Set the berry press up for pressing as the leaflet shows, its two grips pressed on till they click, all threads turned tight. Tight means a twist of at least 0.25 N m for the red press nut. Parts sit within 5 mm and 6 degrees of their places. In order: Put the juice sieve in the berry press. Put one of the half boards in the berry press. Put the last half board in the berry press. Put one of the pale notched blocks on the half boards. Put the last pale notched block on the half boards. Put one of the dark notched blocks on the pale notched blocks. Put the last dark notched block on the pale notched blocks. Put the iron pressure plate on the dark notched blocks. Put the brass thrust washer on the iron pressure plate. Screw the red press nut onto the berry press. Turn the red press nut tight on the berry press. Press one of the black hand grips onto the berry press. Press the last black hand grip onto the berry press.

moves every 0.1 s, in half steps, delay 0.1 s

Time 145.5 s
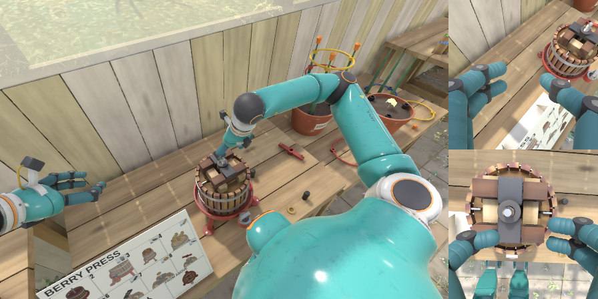C548 R510635365485596525574494567048t500467630i512532630m488532630e588588384 L422602317522564574596500470037t500528645i512474646m488474646e426576202

R585562492487466491500
R585564492488466489500e588540499
R585564492489466488500 L501498498
R582568493490468486500
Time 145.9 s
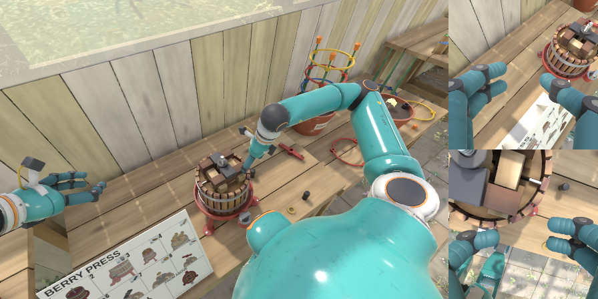C548 R528649363487598512554497584048t500467630i512532630m488532630e607596383 L422603317523564574596500471037t500528645i512474646m488474646e427576202

R579568493492470487500
R576574491492474490500
R573578492494476491500
R569580494497480491500
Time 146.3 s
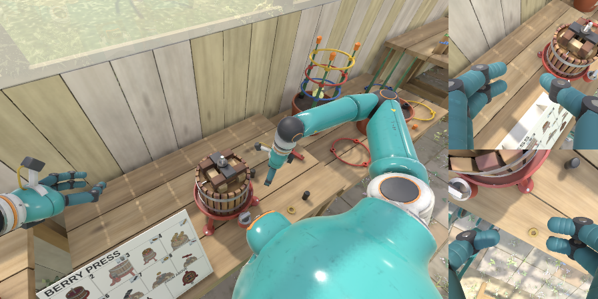C548 R546664361494600503535499594048t500467630i512532630m488532630e622601379 L422602317522564574596500471037t500528645i512474646m488474646e427575202

R564584495498484492500
R561588496497488493500
R557592495498490496500
R552594494499494497500e531526483
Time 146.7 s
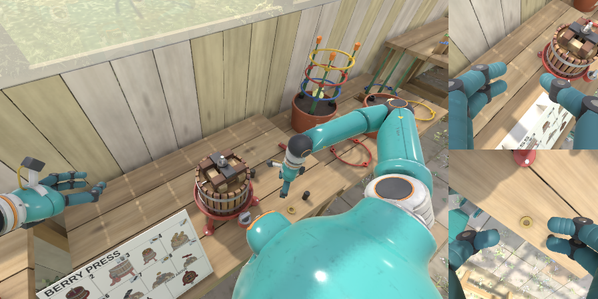C548 R559683359499600500524500597048t500467630i512532630m488532630e632607375 L422602317522564574596500471037t500528645i512474646m488474646e427575202

R548596494
R544594496
R538584497
R528564497
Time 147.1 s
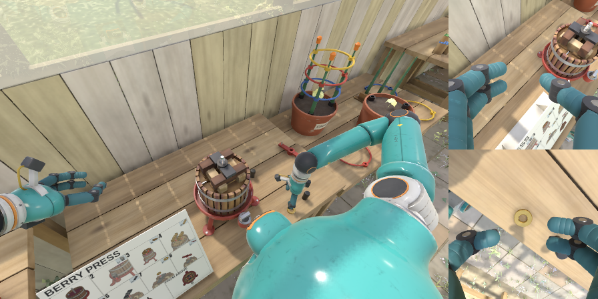C548 R570703358500600500522500598048t500467630i512532630m488532630e636614371 L422602317522564574596500471037t500528645i512474646m488474646e427576202

R517540497
R507516497
R502502501
hold
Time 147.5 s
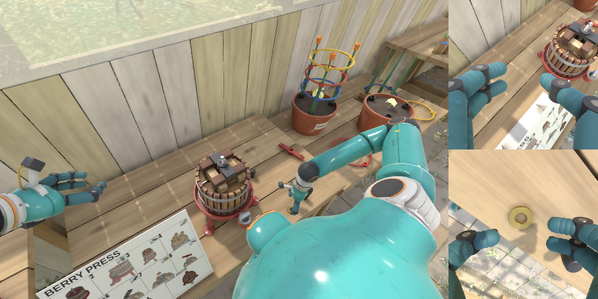C548 R573710357500600500522500598048t500467630i512532630m488532630e637617370 L422602317522564574596500471037t500528645i512474646m488474646e427575202

hold
R500500500
R500502500
R502520497500498500500
R504542493
R507554493
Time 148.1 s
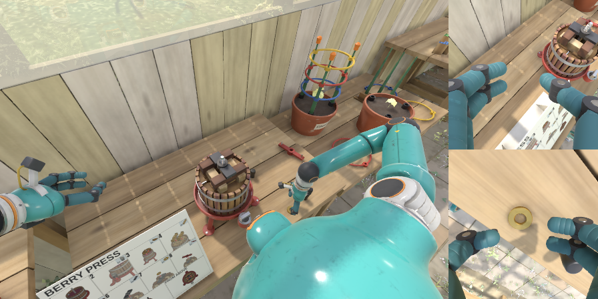C548 R573713357500600500521500598048t500467630i512532630m488532630e637620370 L422602317522564574596500471037t500528645i512474646m488474646e427575202

R507554493
R505548496
R501540498
R500524500
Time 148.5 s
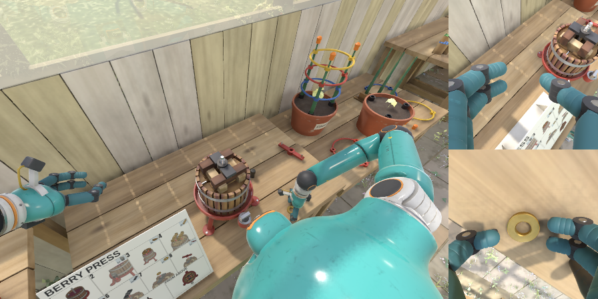C548 R574724356500600500521500598048t500467630i512532630m488532630e636627369 L422602317522564574596500471037t500528645i512474646m488474646e427575202

R500508500
Rt500504500i500495501m500495501
hold
Rm500496501
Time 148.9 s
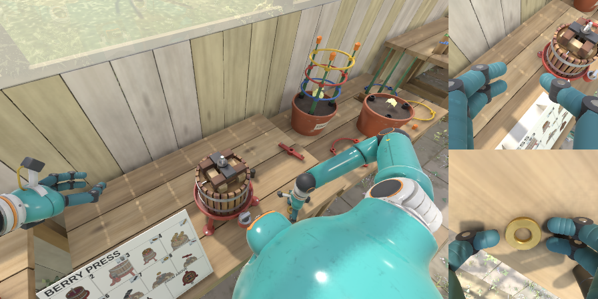C548 R574725356500600500521500598044t500468629i512530630m488530630e636627369 L422602317522564574596500471037t500528645i512474646m488474646e427575202

Rt500506501i500496501m500496501
Ri500496501m500496501
Ri500496501m500496501
Ri500495501m500496501
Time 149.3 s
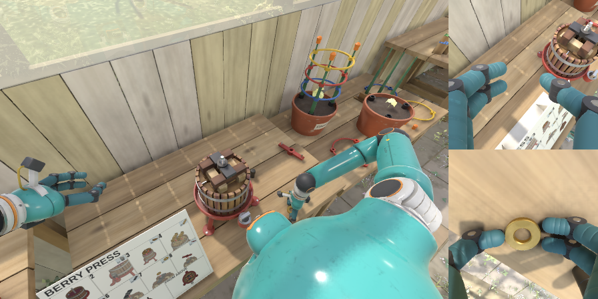C548 R574725356500600500521500598035t500474629i512526630m488525630e636627369 L422602317522564574596500471037t500528645i512474646m488474646e427576202

Rt500502500i500495500m500496500
Rt500503500i500495500m500500501
Rt500499500i500500501
Rt500501499i500499500m500499500
Rt500502499i500498499m500497499
R500502500
R501494498t500504499i500497500m500497500
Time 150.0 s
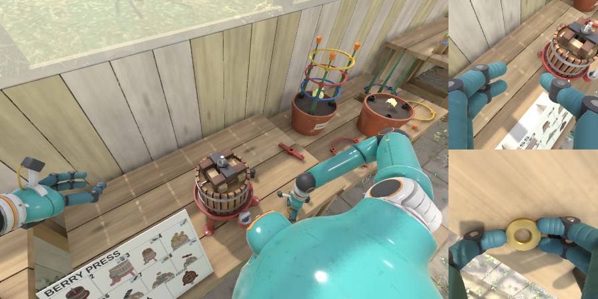C548 R574725356500600500521500598030t500474629i512522630m488523629e636627369 L422602317522564574596500471037t500528645i512474646m488474646e427575202

R501484498
R499478502
R499474502t500504499i500496499m500496499
R500466500
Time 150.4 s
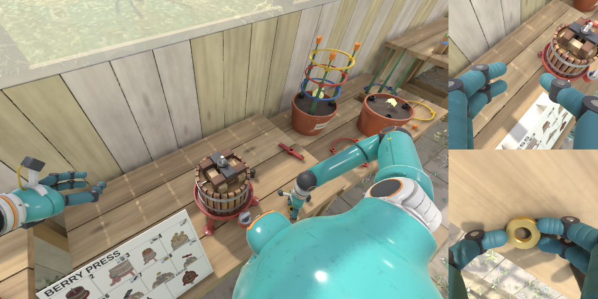C548 R574721356500600500521500598029t500475629i512521631m488522630e637624369 L422602317522564574596501471037t500528645i512474646m488474646e427575202

R500468500
R500482500
hold
hold
